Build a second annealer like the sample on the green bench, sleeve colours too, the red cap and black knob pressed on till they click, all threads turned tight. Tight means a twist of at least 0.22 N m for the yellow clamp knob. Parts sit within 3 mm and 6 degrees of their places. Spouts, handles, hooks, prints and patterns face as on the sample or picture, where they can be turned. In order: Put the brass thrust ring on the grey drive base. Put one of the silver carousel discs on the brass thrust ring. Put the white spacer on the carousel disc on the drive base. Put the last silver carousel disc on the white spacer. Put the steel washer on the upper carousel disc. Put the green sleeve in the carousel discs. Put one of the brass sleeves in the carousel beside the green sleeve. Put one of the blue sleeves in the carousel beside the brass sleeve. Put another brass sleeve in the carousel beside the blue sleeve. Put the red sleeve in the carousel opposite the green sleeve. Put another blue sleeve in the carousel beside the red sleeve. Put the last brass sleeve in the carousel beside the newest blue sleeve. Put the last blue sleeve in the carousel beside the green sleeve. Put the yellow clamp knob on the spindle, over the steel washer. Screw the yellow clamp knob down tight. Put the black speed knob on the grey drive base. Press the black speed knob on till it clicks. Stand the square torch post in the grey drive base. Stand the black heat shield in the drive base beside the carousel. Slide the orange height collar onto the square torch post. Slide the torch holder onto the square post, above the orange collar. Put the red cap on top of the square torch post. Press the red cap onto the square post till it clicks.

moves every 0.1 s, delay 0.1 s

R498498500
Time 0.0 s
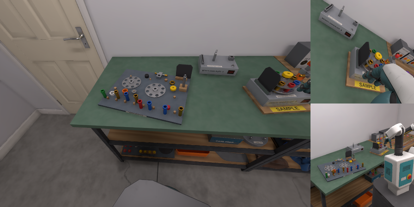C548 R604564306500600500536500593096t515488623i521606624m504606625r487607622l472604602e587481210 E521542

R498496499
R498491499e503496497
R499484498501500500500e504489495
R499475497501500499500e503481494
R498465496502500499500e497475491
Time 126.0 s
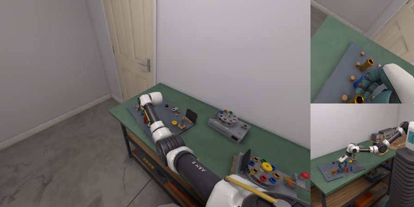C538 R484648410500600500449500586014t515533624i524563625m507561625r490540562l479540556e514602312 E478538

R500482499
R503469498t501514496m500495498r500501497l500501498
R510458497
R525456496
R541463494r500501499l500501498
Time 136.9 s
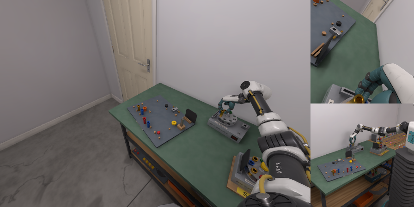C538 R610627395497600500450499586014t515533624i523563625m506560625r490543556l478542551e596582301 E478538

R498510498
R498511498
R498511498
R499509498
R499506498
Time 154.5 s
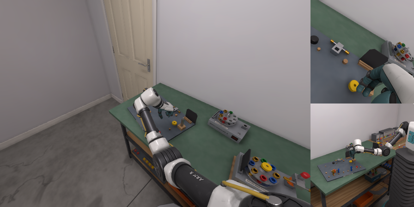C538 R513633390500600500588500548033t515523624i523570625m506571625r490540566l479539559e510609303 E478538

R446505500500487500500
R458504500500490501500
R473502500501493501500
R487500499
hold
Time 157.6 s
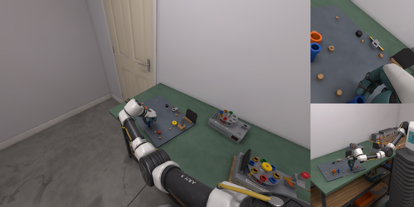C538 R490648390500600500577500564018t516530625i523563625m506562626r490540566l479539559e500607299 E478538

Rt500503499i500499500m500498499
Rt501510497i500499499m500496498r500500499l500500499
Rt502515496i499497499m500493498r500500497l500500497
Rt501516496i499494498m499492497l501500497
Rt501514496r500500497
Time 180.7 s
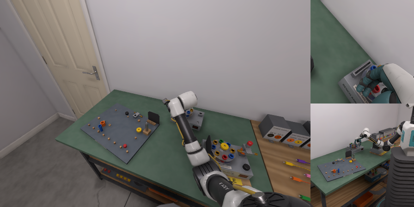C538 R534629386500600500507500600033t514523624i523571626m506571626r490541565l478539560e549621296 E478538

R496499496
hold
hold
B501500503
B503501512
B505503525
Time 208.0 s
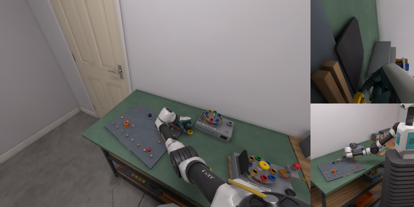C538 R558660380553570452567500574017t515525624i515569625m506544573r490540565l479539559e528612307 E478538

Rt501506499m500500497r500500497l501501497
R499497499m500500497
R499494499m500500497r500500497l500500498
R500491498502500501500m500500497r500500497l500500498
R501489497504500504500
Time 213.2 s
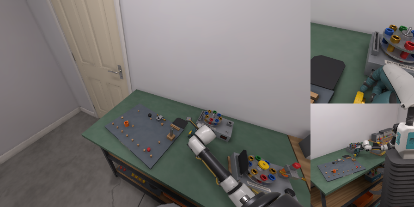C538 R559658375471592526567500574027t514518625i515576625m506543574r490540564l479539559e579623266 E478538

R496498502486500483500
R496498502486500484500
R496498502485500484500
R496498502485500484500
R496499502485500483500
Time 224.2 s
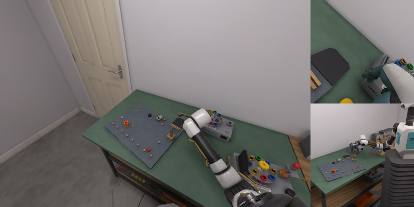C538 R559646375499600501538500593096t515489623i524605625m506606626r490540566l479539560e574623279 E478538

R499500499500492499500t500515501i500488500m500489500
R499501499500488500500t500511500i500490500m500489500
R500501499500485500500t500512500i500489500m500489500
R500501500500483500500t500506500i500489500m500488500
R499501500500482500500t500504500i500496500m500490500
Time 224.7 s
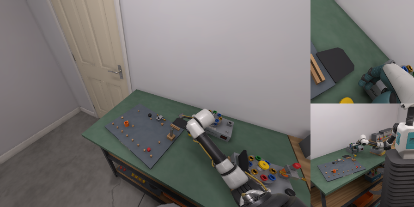C538 R559646375500600500522500598056t515513625i524583626m506586626r490540566l479539560e579620278 E478538

R499501500500481500500t500503500i500496500m500495500
R499501499500483500500t501500500i500498500m500499500
R499501499500485500500t501506499i500495499m500497499r500500499l500500499
R499500499500490500500t500502499i500498499r499500500l501500500
R499499500500493500500t500509499i500495500m500494499r500500498l500500498
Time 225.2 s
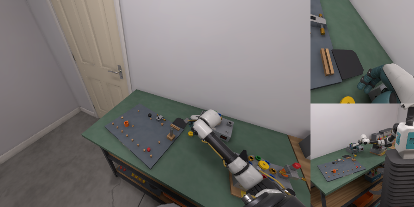C538 R559648375501600499494501600044t515518624i524576625m506577625r490540565l479539559e588614276 E478538

Rt500498500i500501500m501500500r500500501l500500501
Rl500500501
Ri500503500m500503500
R499499499
hold
hold
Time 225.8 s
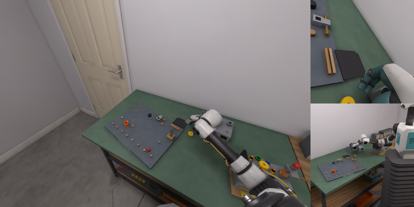C538 R559648375501600500490501600045t515517624i524576625m507577625r490540566l479539560e590612276 E478538

R498504500
R498510500
R498518500
R498521500
R498520500
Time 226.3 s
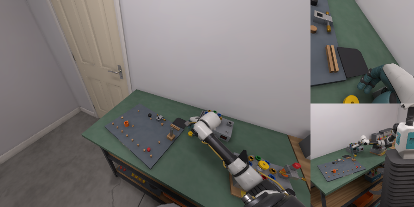C538 R559653375500600499490501600045t515517624i524577625m506577625r490540566l479539560e588615276 E478538

R499516500
R499508500
hold
R499499499
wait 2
Rt500505500i500496500m500496500
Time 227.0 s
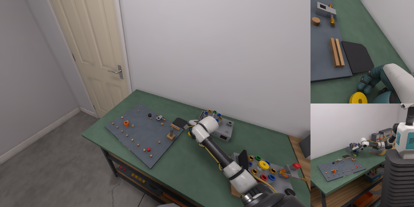C538 R559658375500600499490501600045t515517624i524577625m506577625r490540566l479539560e584618274 E478538

hold
Ri500496500m500496500
Rt500504500i500496500m500496500
Ri500496500m500496500
Rt500503500i500496500m500496500
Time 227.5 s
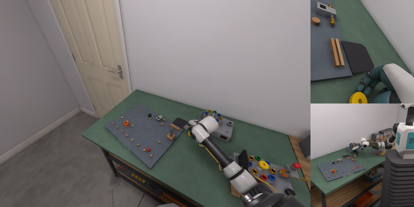C538 R559658375501600499490501600034t515523624i524571625m506572625r490540566l479539560e584618274 E478538

Rt499503500i500496500m500496500
Rt499503500i500496500m500496500
Rt500499500i500501500m500499500
Rt501507498i500498499m500498499r500500499l500500499
Rt502516496i499494498m500495498r500500497l500500497
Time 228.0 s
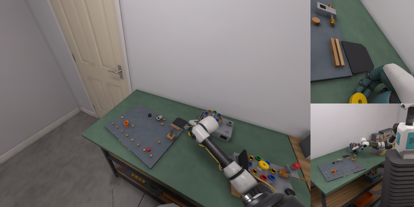C538 R559658375501600500490501600030t515523624i524568625m506568625r490540566l479539560e584618274 E478538

Rt502522494i499490498m500491497l501500497
R499498500t502520495i499490498r500500497
Ri499489498m500490497r500500497l501501498
R499494500i498489497l501500498
R499488500r500500497l500500498
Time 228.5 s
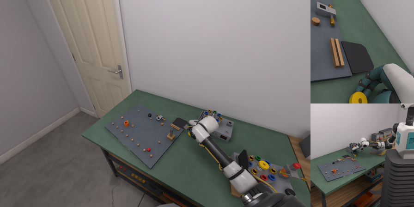C538 R559658375501600499490501600026t515526624i524568625m507568625r490540562l479540556e584618274 E478538

R501476501500498500500m499490496r500500497l500500498
R504463502500496500500
R512458506500492500500r500501497l500501498
R521461510500486500500
R528468514500481500500
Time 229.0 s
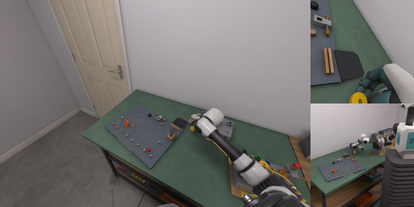C538 R562645377501600500483500599026t515526624i523567625m506567625r490541558l479540553e592610277 E478538

R531473516500479500500m500491497r499501499l500501498
R531475517500479500500
R531475516500479500500
R530476516500479500500r500502499
R530476516500479501500
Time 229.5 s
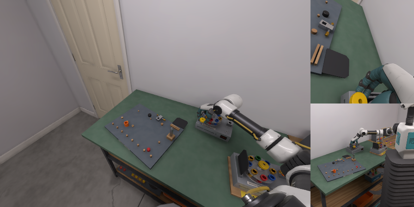C538 R576633384501600500452501587026t515526624i523567625m506567625r490542556l478542551e606586284 E478538

R530477515500479501500
R530477515500479500500
R528479514500480499500
R524481513500482499500
R520486510500484499500
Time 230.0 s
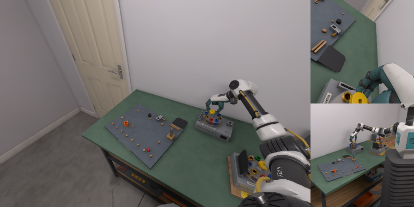C538 R591623392500600500426500567026t515526624i523567625m506567625r490543556l478542551e598585298 E478538

R513495506500489500500
R506504502500493499500
R502506499
hold
hold
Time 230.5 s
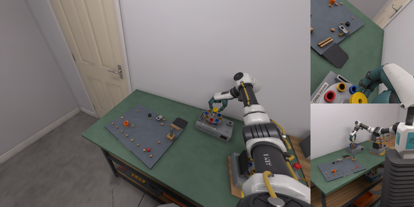C538 R596624394501600500417501556026t515526624i523567625m506567625r490543556l478542551e587582310 E478538

hold
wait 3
R498497496
hold
hold
hold
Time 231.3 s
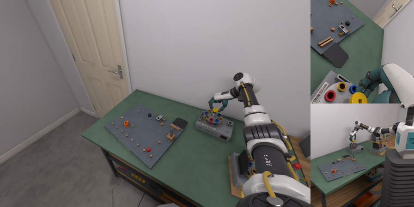C538 R596623394501600500417501556026t515526624i523567625m506567625r490543556l478542551e588582309 E478538

R499499497t501520494
R499502497500500501500
R500506497
R499508497
R499507498
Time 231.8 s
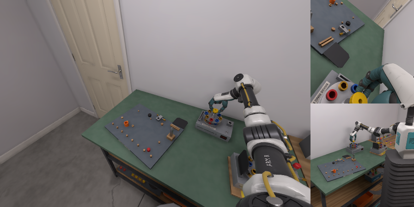C538 R596625394500600500417500556026t515526624i523567625m506567625r490543556l478542551e588582309 E478538

R499506498
R499504498
hold
hold
hold
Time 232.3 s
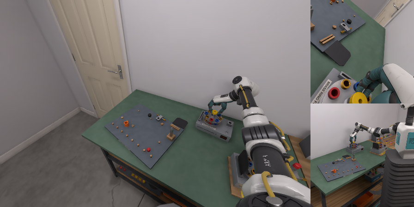C538 R596628394500600500417500556026t515526624i523567625m506567625r490543556l478542551e587583309 E478538

R499499497
R499501498
R499503498
R498502498
R499501497
hold
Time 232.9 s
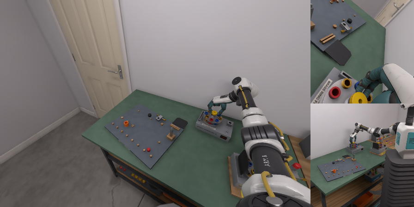C538 R596630394500600500417500556026t515526624i524567625m506567625r490543556l478542551e587583310 E478538

hold
R499499498500508500500
R499499498500516500500
R500498498500527500500
R500499498500534500500
R499499498500539500500
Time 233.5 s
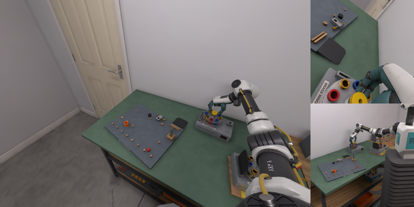C538 R596630394500600500429500570026t515526624i524567625m506567625r490543556l478542551e593586303 E478538

R499499498500541500500
R498499499500542500500
R498499499500543500500
R498499499500545500500
R499499498500548500500
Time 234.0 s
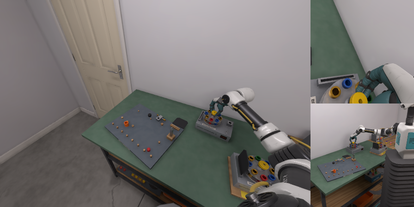C538 R596630394500600499486501599026t514526624i524567625m506567625r490543556l478542551e602588290 E478538

R499499499500553500500
R499499499500557499500
R499498499500560499500
R499498499499561499500
R499499499499561500500
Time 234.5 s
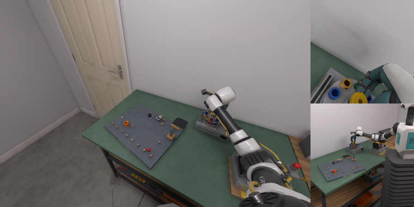C538 R596630394499600500565500576026t515526624i524567625m506567625r490543556l478542551e585603297 E478538

R499498498499558499500
R499498498499552499500
R499498498499544499500t503519494
R500498498500537499500
R500498498500532500500
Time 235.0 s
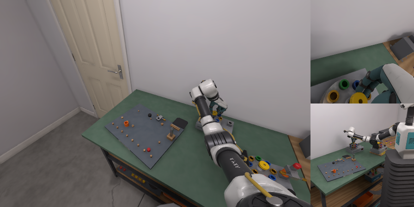C538 R596630394499600500600501496026t514526624i524567625m506567625r490543556l478542551e559598316 E478538

R499498498500521500500
hold
hold
hold
R499498497500499500500t503515496i499492498m500493497
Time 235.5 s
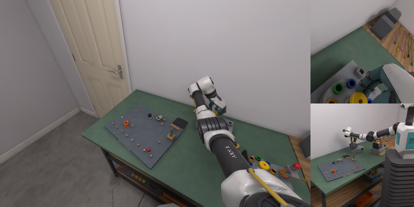C538 R596630394500600500594500467026t514526624i524567625m506567625r490543556l478542551e553587323 E478538

R499498497500498500500t501505499i500497499m500497499
Rt500499500i500501500m500501500
R499498498500498500500t499497500i500503500m500503500
R500498498500493500500t499495500i499505500m500505500
R500498498500485500500t500494500i499505500m500506500r500498503l500499504
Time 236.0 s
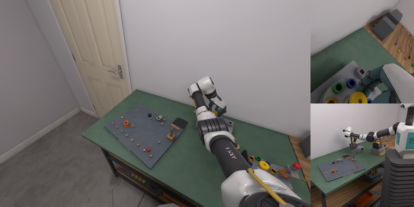C538 R596630394500600500595500469030t515524624i524569625m506569625r490543556l478542551e553589323 E478538

R500498497501473500500t500496500i500504500m500504500r500496505l500499503
R500498498501464500500r500499505l501498506
R500498498500457500500r500500503l500500503
R500497498500451500500r500500502l500500503
R499498498500444500500r500500502l500500502
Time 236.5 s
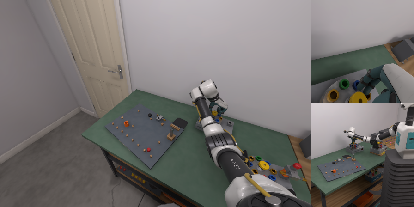C538 R596630394500600500600500505041t515519624i524575625m506575625r490541561l478540556e563602312 E478538

R499498498501441501500r500500502
R499498499501441501500r500500502
R499497499500441501500r500500502l501500501
R499497499500442501500r500500502
R499497499501447501500
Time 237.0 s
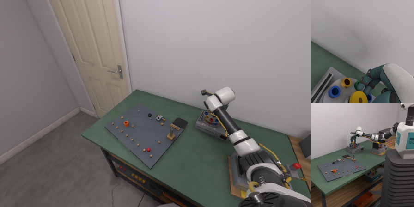C538 R596630394500600499549500587041t515519624i524575625m506575625r490541564l478540558e590601294 E478538

R499497500501452501500r500499501l500499501
R500497500501456501500
R501497501500458501500
R501497500500459501500i500499500m500499500
R500498500500461501500t500504500i500495500m500496500
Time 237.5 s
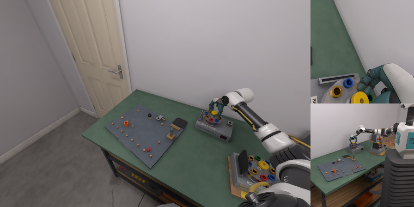C538 R596630394501600499473501596041t515519624i524575625m506575625r490540566l478539560e602586291 E478538

R499498499501463500500
R499499499501465500500t500504500i500495500m500496500
R498498498501468500500t500503500i500495500m500496500
R498498498500479500500t500503500i499500500m500496500
Rt500503500i500501500m500496500
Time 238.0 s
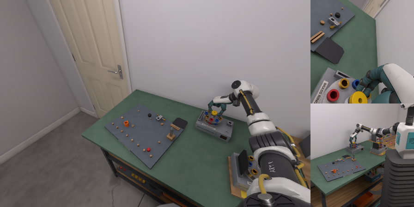C538 R596630394499600500424500565031t515523624i524569625m506570625r490540566l478539560e590585305 E478538

R499498497500505499500t500499500i500499500m500501500
R500498497500515499500t501507499i500495499m500498499r500500499l500500499
R500498497500527499500t501514497i499491498m500494498r500500497l501500497
R500498498500535500500t501512497i499493498m500494498
R499498498500539500500t501512497i499492498m500493498r500500497l501501497
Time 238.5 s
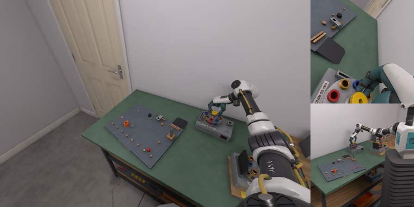C538 R596630394500600499430501571028t515525624i524568625m506568625r490540565l479539559e593586302 E478538

R499498498501541500500t502514496i499491498m500492497r500500497l501501497
R499498498501542500500t502516496m500491497
R499498498501543500500t503518495i498490497m499490496r500500497l500500498
R499498498500545500500l500500498
R499498499500548500500r500501497l500500498
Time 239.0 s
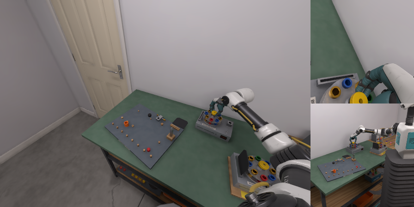C538 R596630394500600500487500599027t514526624i524567625m506568625r490540560l479540554e602587289 E478538

R499498499500553500500i499489497l500501498
R499498499500556499500
R500498498500559499500r500501499
R499497498499559499500
R499497498499559499500m500491497r499501499l500501499
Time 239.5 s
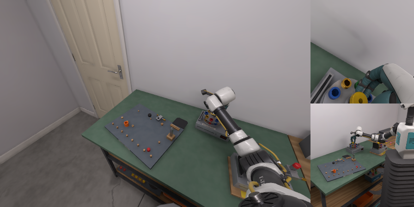C538 R596630394499600500558500581026t515526624i524567625m506567624r490541557l479541552e584603297 E478538

R499497499499558499500
R499497498499552499500
R499497498500545499500r500502499
R499497498500538499500t501516496i498492498m500492498r500501499
R499497498500526499500t501507499i499497499m500497499
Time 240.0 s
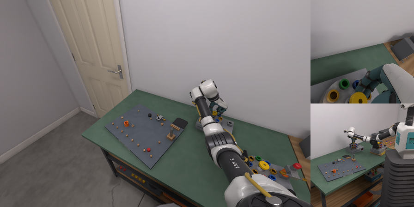C538 R596630394499600500600501504026t515526624i524567625m506567625r490542556l478542551e559599315 E478538

Rt500499500i500501500m500501500r500499501
R499498497500502500500t500497500i500503500m500503500
Rt500495500i500504500m500504500
R500498498500493500500
R500498499500486500500i500503500m500503500l500500501
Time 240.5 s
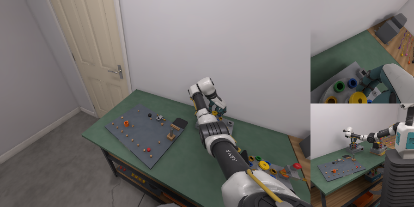C538 R596630394500600500597500475033t515523624i524570625m506570625r490542557l478542551e554592321 E478538

R500498499500473500500r500499504l500499504
R499498498500462501500i500502500m500502500l500499503
R500498498501452500500r500497504l501498505
R500498498501447500500r500499505l500500503
R500498498501444500500t500499500l500500503
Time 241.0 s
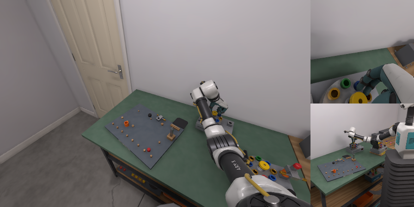C538 R596630394500600500598500520039t515520624i524574625m506574625r490540561l478540555e565603310 E478538

R499497498500442501500i499500500r500501503l500500502
R499497499500441501500
R498498499500442501500r500500501
R498498499501444501500r500500501l501500501
R499497499501449501500
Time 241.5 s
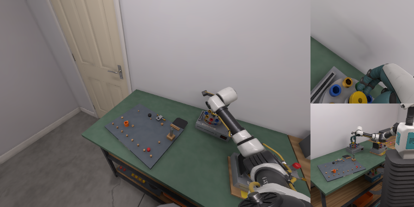C538 R596630394500600499542501591040t514519624i523574625m506574625r490540565l478540558e592599293 E478538

R500496500501455501500
R501497500500458501500l500499501
R501498500500459501500
R501498500500459501500t501504500i500496500m500496500
R499498500501461501500m500495500
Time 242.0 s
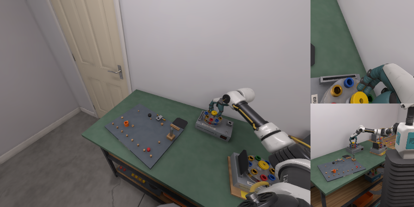C538 R596630394500600499468501595040t514519624i523574625m506574625r490540566l479539560e602586292 E478538

R498498499501464500500t500504500i500496500m500495500
R499498499501466500500t500503500i500496500m500495500
R498498498500471500500t500503500i500496500m500495500
R497498498500483500500t500503500i500501500m500501500
R498498497500497499500i500499500m500499500
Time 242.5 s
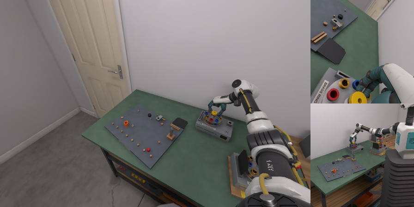C538 R596630394499600500422499563030t515524624i523569625m506568626r490540566l479539560e589585307 E478538

R500498497500509499500t501511498i500496499m500495498r500501498l500501498
R501498497500520499500t502519495i499491498m500491497r500500497l501500497
R500498498500530500500t502520494i499490497m500489496r500500497l501500497
R499498498500537500500t502521494i499489497m500488496r500500497l501501497
R499498498500541500500r500500497l501500497
